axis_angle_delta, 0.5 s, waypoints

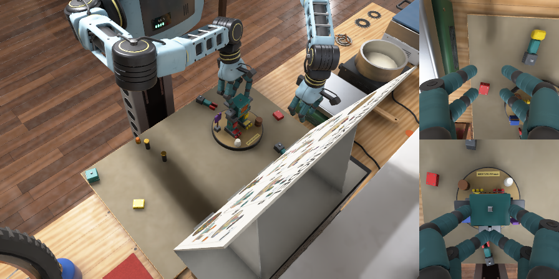R 388 29 1020, 28 -2 -96, 3 -100 3, 45, tips 19 -29 130, 19 32 131, -19 6 125, -19 -5 125. L 553 170 986, 0 0 -100, 3 -100 0, 31, tips 19 24 131, 19 -24 131, -19 -23 131, -19 23 131. Base. Camera 853 -526 1796, -42 40 -81, 67 74 2

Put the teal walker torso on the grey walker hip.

right position: 0.0 -0.1 -1.4; rotation: -0.60 0.80 0.10 0.3; gripper: 3.0; thumb: 0.0 2.9 -1.0; index: 0.0 -4.5 -2.0; middle: 0.0 -1.4 -0.8; ring: 0.0 1.4 -0.9
left position: 0.0 0.0 0.0; rotation: 0.84 0.55 -0.06 0.1; gripper: 3.1; thumb: 0.0 0.0 0.0; index: 0.0 0.0 0.0; middle: 0.0 0.0 0.0; ring: 0.0 0.0 0.0
base: 0.0 0.0 0.0
